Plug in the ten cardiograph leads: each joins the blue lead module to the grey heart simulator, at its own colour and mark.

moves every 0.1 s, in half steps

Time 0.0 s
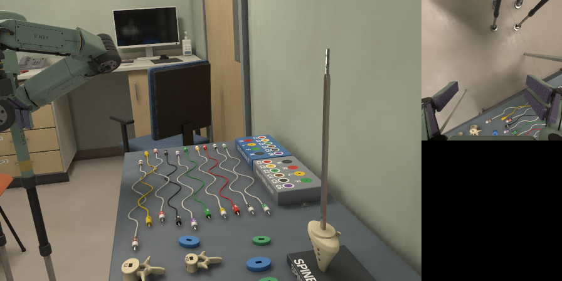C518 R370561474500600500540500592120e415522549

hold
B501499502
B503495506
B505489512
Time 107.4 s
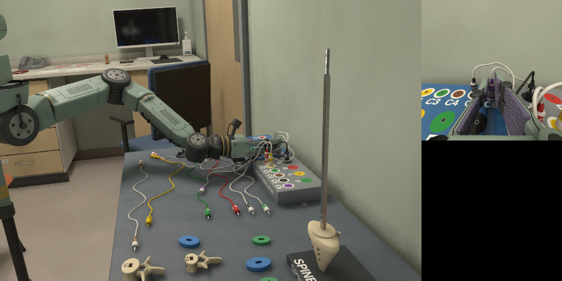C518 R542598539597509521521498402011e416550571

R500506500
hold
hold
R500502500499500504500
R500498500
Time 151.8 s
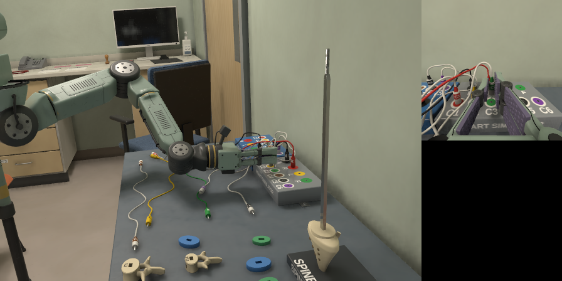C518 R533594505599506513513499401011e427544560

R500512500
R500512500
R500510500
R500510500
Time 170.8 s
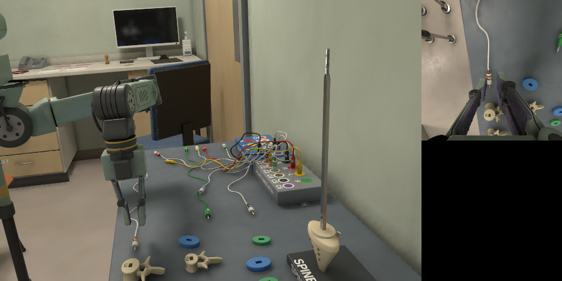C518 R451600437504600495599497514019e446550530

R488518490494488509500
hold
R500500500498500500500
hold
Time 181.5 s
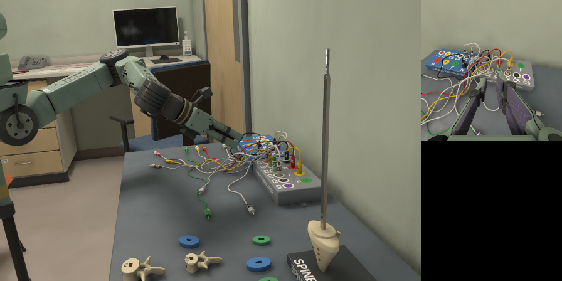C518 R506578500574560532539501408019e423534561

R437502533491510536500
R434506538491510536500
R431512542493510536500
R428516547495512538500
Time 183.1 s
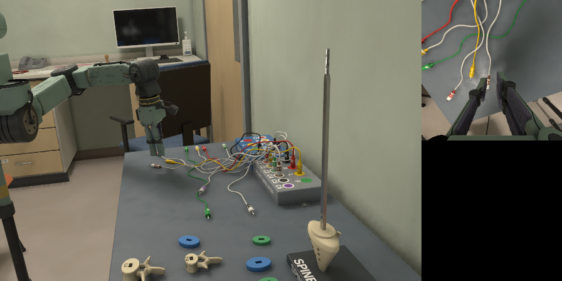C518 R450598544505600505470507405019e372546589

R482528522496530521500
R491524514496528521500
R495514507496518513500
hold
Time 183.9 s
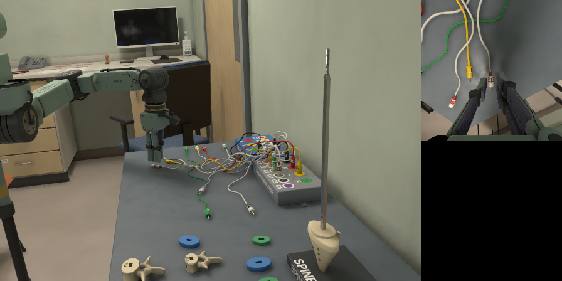C518 R449605547493600503455500411019e374550589

R505540503e500514502
R500528502e502508500
R500518500e502506500
R500510500
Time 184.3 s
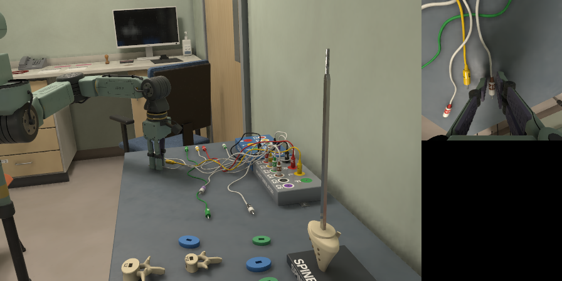C518 R449611548493600503455500410019e374552589

R500504500
R500504500500500500481
hold
hold
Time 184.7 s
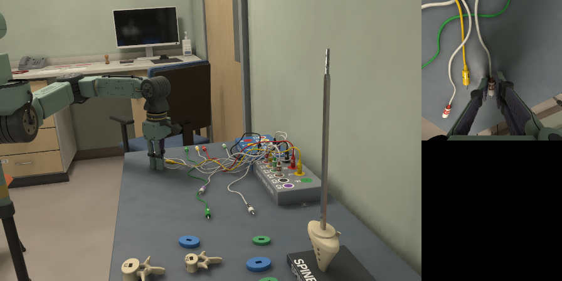C518 R449611547493600503455500411012e374552589

hold
hold
hold
hold
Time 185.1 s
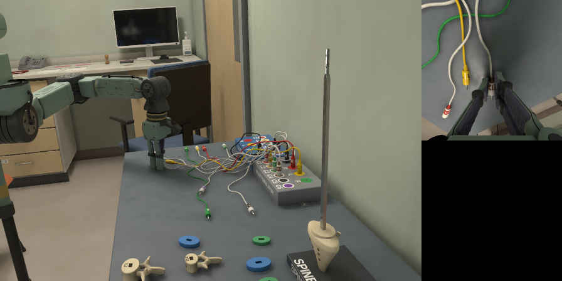C518 R449611547493600503455500411011e374552589

hold
hold
hold
R502490498508488490500
R501478496515476481500
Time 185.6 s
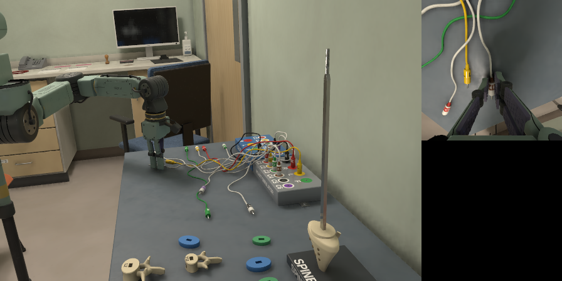C518 R449610547498600507461505408011e374552589

R502468491514474477500
R506468489512474477500
R512468487512474477500
R515470485514472477500
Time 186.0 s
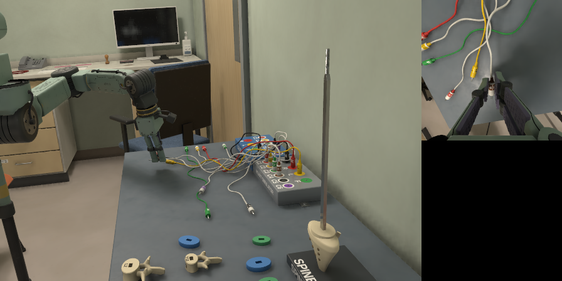C518 R451603545513598518483520404011e371547589

R519470484512474477500
R523468483511476475500
R529466482511476473500e528468488
R533468483511478473500
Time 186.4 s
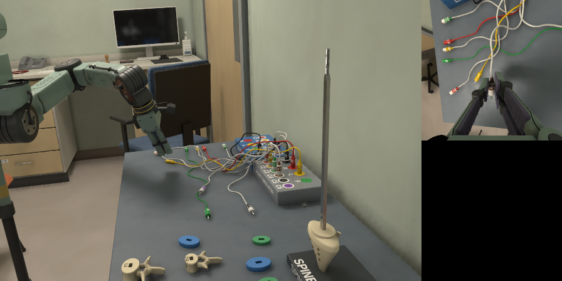C518 R457596541527592530506529405011e376541587

R538468484511480473500
R544468485513480471500
R549468488512482469500
R553468491512484467500
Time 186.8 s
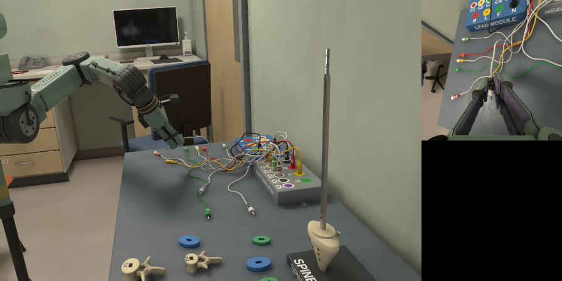C518 R467589538541581542527534410011e385536584

R560468494512486467500
R562470496514490467500
R567472501513492465500
R570472504513494465500
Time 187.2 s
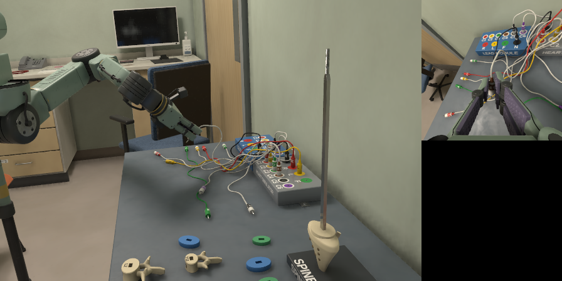C518 R481582538556564553543533416011e395533580

R573474508513496465500e535490481
R576478511513500465500
R579480519513502465500
R586484524511504463500
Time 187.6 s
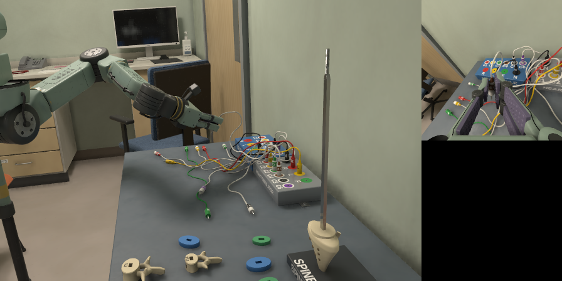C518 R498577541569542559552528419011e403533576

R589488525509508464500
R592492531509510464500
R595500536505514466500
R596508540502520467500
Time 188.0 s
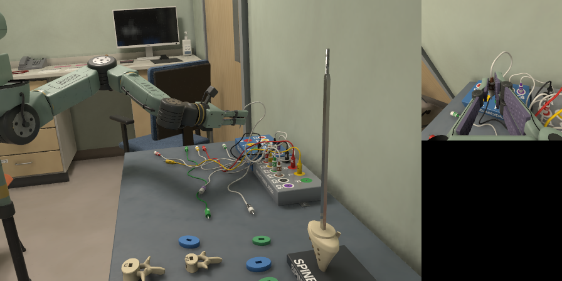C518 R519576547582520554551518416011e407539576

R592522543496526470500e493554516
R582534543493528475500
R565546538490530482500
R549556531487532488500
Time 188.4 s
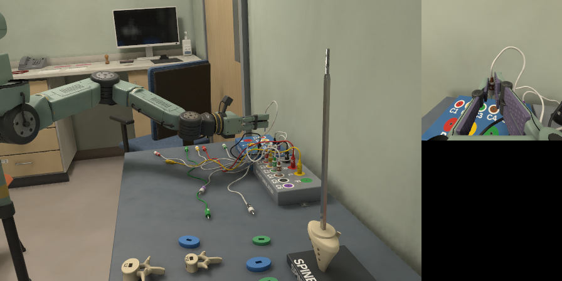C518 R536584555593507536536505407011e406552579

R531556520489528494500
R515546511491520496500
R503530505496512499500
hold
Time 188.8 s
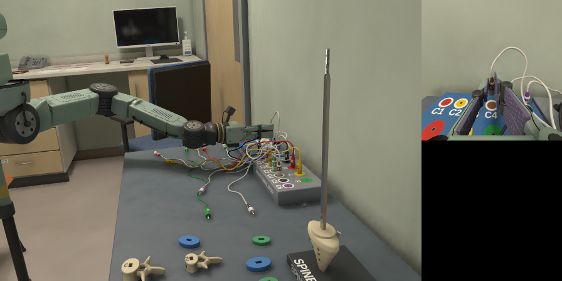C518 R539592557597507523523499403011e401562581

hold
hold
hold
R502504498500500498500
R502508498
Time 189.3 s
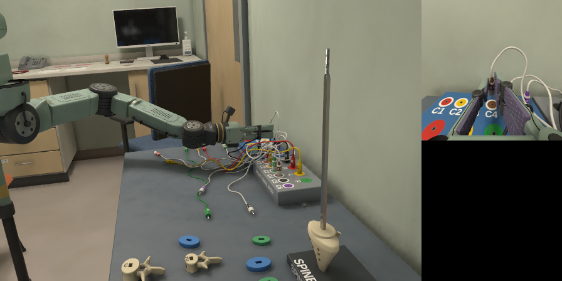C518 R539592557597506523523499403011e401563581

R502512498
R500512500
R500512500
R500512500
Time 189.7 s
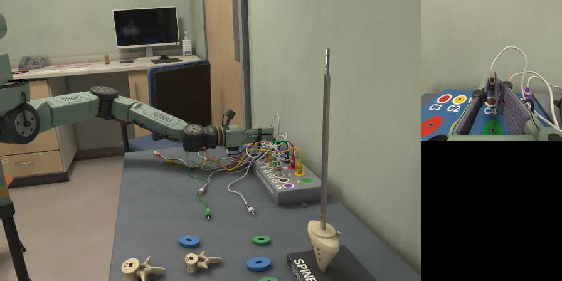C518 R539594557597506523523499403011e401565581

R500512500
R500510500
R500510500
R500514500
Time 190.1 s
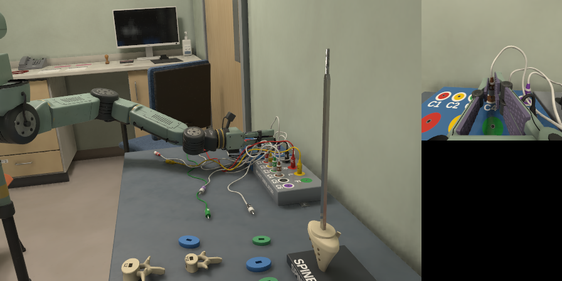C518 R539596557597506523523499403011e402567581

R500516500
R500520500
R500518500
R500522500
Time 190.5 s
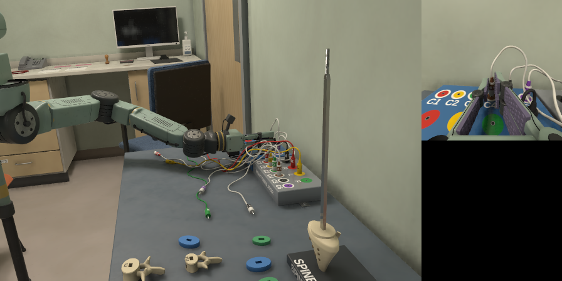C518 R539598557597505523523499403011e401569581

R502526500
R502528500
R500526500
R500530500
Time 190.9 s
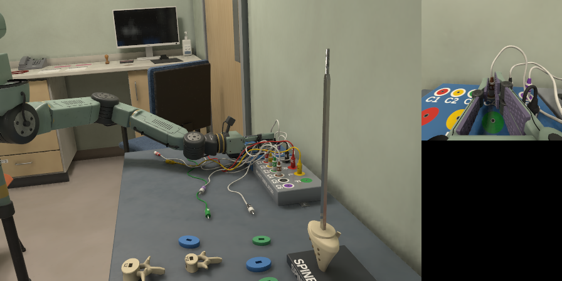C518 R539599557597504523523499403011e402571580

hold
R502504502498500502500
R502504500499500504500
hold
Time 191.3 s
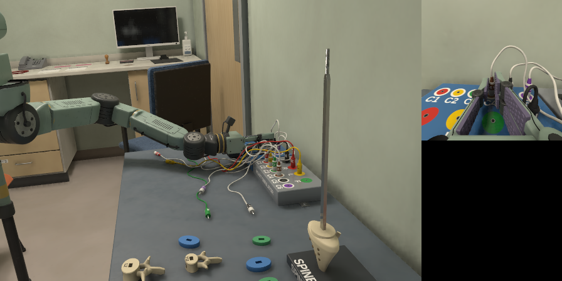C518 R539599557597504523523499403011e401570581

hold
hold
hold
R500500500499500504500
R500498500
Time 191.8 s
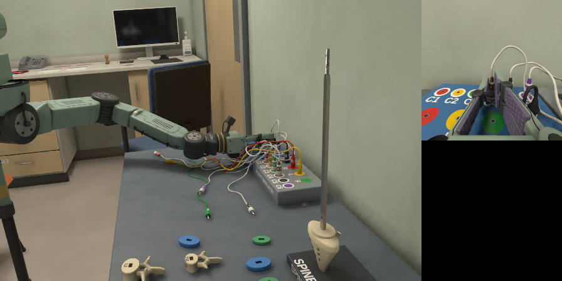C518 R539599557597505523523499403011e402570581

R500496500
hold
hold
R500498500
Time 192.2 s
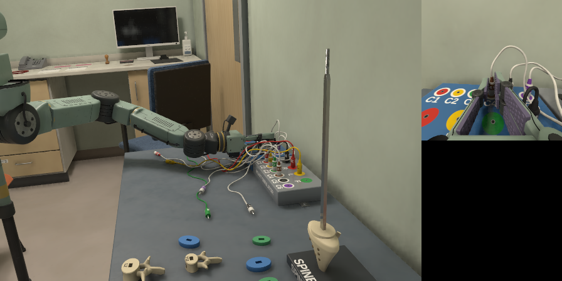C518 R539599557597506523523499403011e402569581

R500498500500500498510
R500498500500500498508
hold
R500502500
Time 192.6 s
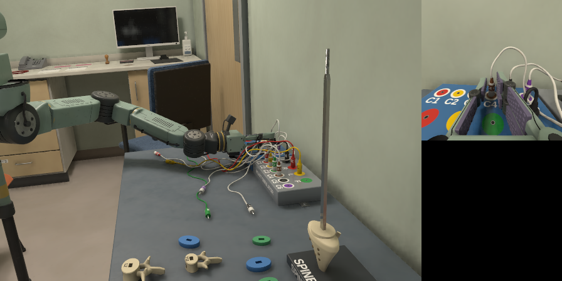C518 R539598557597506523523498403019e402569581

R498502498
R485500497
R472494493502502500500
R475480497507512496500
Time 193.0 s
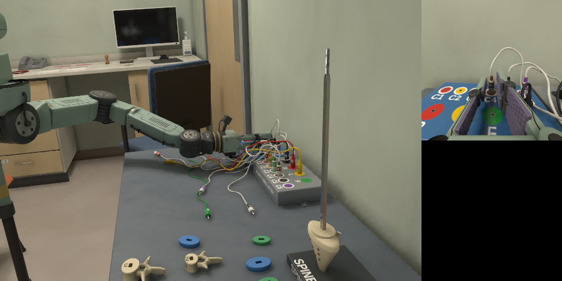C518 R535597556598505521521500402019e399569582

R482466500513524491500
R484462503515532493500
R483464505516534497500
R481464508516534501500
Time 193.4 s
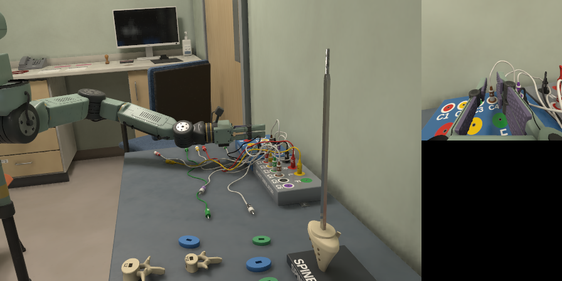C518 R531589557600500499499510401019e389567586

R479466508518534507500
R478470511518530511500
R476472513521528514500
R474474513522528516500
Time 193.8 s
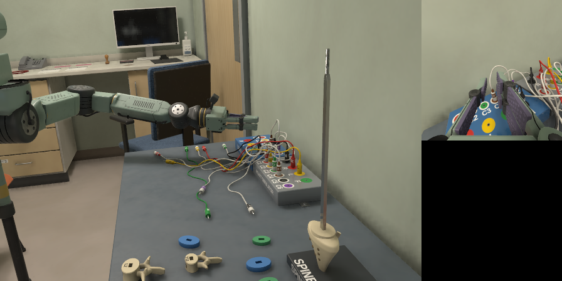C518 R526583559597510478476524406019e380563589

R473474516522526516500
R471476518522524518500
R471480516522524518500
R467482517522524518500
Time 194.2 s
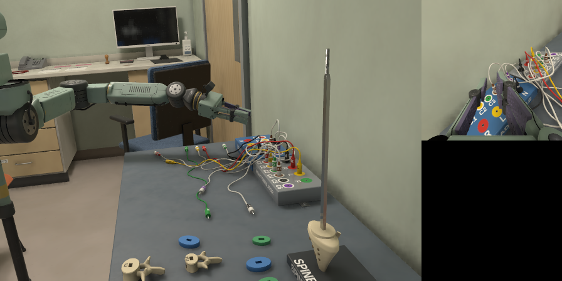C518 R520578563589527464456534417019e375558590

R463486520522524520500
R458488523521524522500
R454492525521524522500
R449496529518524521500
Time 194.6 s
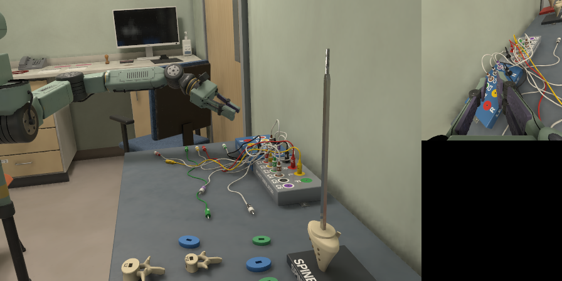C518 R510576568576547455437538433019e374551589

R443502532519524523500
R437508533517522525500
R433514534517520525500
R431522534518518527500
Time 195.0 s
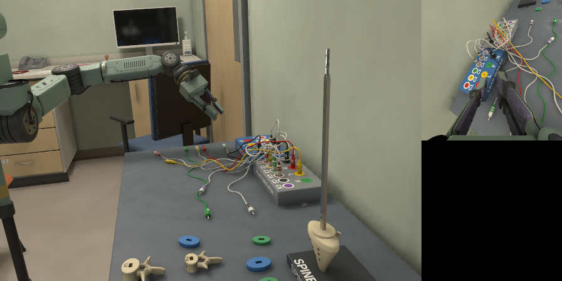C518 R496578575558565452421533449019e372545589

R431526532520518529500
R434530529522516528500e498460492
R442532524522514526500e504458491
R449534520524512526500
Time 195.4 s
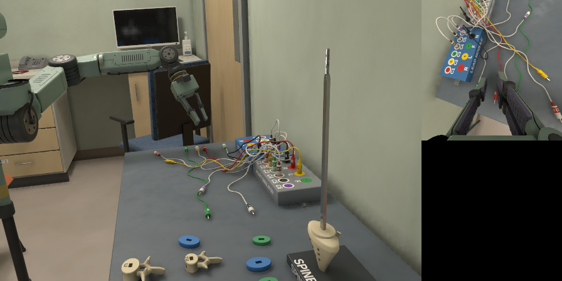C518 R482584582538582458410523463019e371537587

R454534517525512526500
R460534514527512525500
R465534511529512523500
R469534508531512520500e513484493
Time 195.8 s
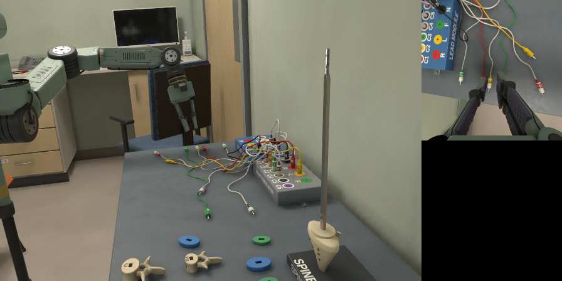C518 R474592585520595475404514475019e372530585

R475534505531512520500e514498497
R480534504530512518500e520502498
R486534503530512518500e524502497
R492534500530512516500e526504497
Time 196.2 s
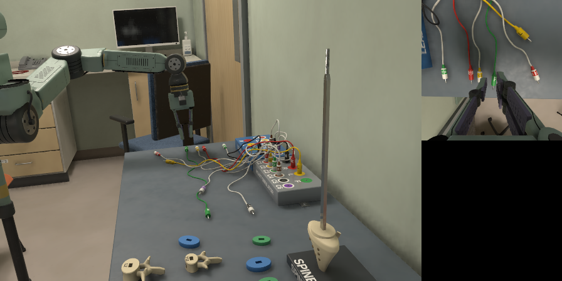C518 R470599585505600496401505486019e376530584

R496530499527512515500e530510498
R500518498518508511500e520508498
R500506500
hold
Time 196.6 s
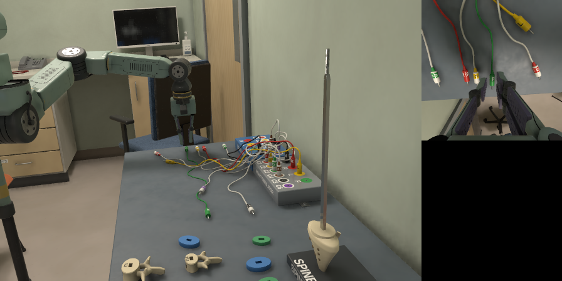C518 R469602585499600507400500491019e380531584

R500500500
R500504500
R500522498500498500500
R500538498
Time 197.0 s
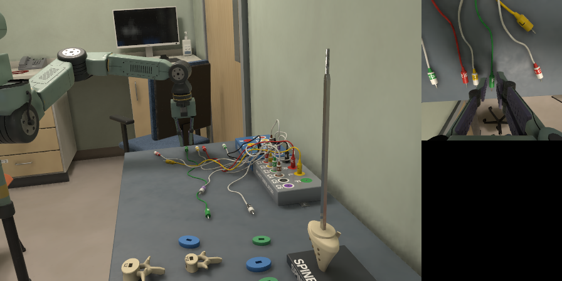C518 R469606585499600507400500490019e380532584

R500538498
R500528498
R500518500
R500512500
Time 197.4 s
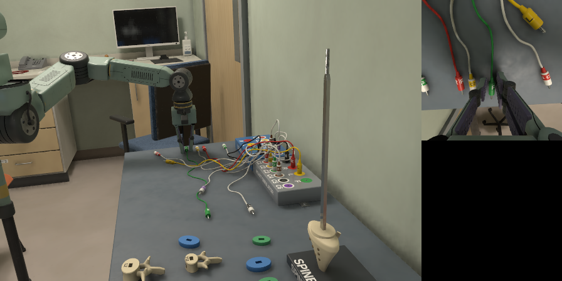C518 R469611585499600507400500490019e381535585

R500506500
R500504500500498500481
hold
hold
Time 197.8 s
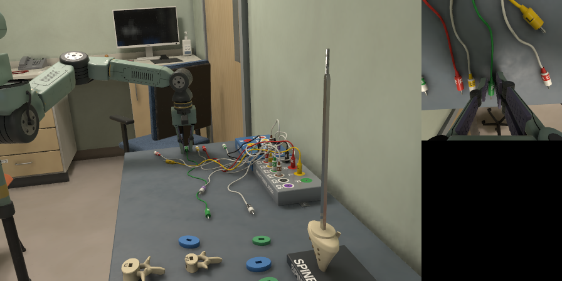C518 R469611585499600507401500489013e381535585

R500504500500500498500
hold
hold
hold
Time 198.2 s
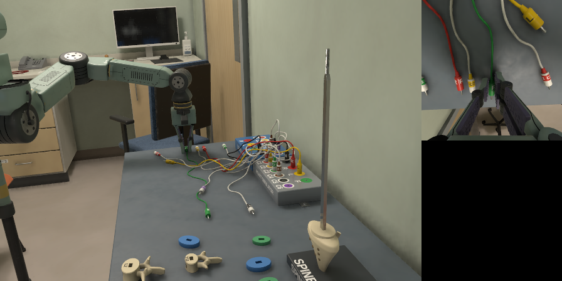C518 R469611585500600507401500489011e380535585

hold
hold
hold
R502492502485498495500
R502482502472494491500
